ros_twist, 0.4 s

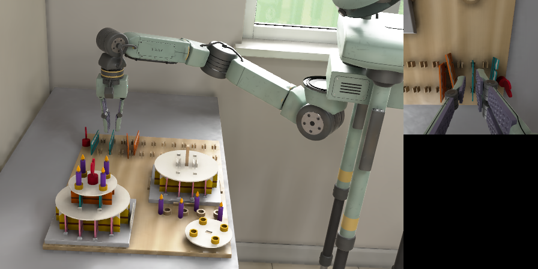R 816 119 901, -1 0 -100, 98 21 -1, 18. Camera 336 1499 1570, 14 -89 -43, -98 -19 7

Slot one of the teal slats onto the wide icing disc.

twist: {linear: {x: 0.011, y: -0.005, z: -0.003}, angular: {x: 0.00, y: 0.00, z: 0.00}}
gripper: {position: 0.018}
